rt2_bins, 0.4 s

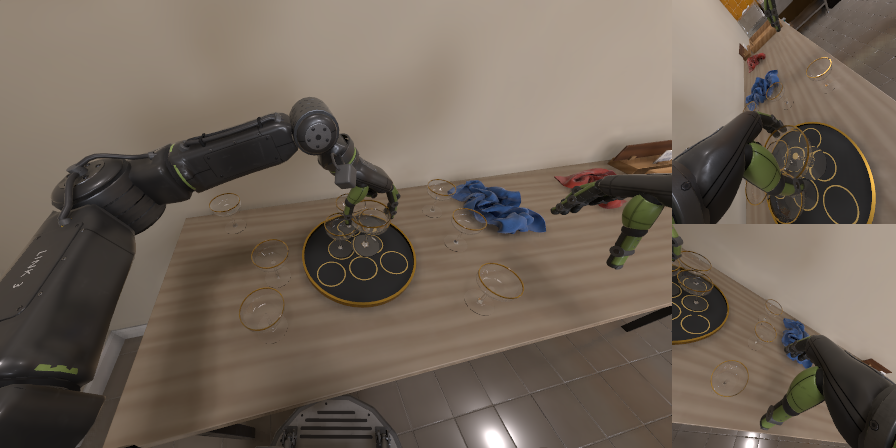R 361 -418 268, 0 0 -100, 100 1 0, 96, tips 15 -12 123, 21 106 124, 4 106 125, -13 107 122, -28 104 102. L 458 -70 215, 1 1 -100, -28 96 1, 77, tips 16 -2 124, 24 -95 126, 6 -94 126, -10 -43 56, -22 -42 51. Base. Head 0 45. Camera 103 -3 546, 71 0 -71, 0 -100 0

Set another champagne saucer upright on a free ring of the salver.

0 128 128 128 128 128 128 0 128 128 128 128 128 128 128 128 128 128 128 128 128 128 128 130 124 70 127 129 126 88 128 128 128 128 128 128 128 128 128 128 128 128 128 128 128 128 128 128 128 128
